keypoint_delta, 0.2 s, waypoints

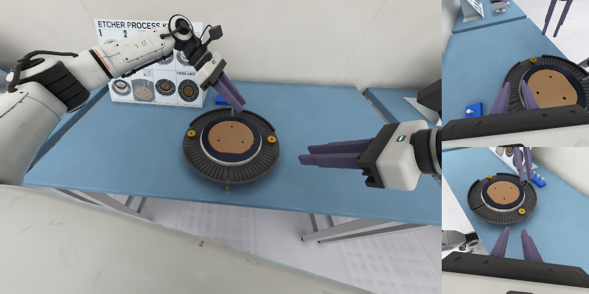R 219 299 205, -42 77 49, 76 0 64, 33. L 66 309 417, 67 71 -22, -28 -3 -96, 29. Camera 413, 0 79 61, 100 0 0

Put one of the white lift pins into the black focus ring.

R500499500 L499496519522507585479505573
